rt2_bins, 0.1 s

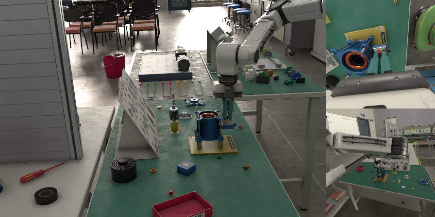R 684 -130 857, 1 1 -100, -100 0 -1, 9. Base. Camera 916 1110 1369, 0 -93 -36, -100 2 -5

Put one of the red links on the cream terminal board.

0 128 128 128 128 128 128 202 128 128 128
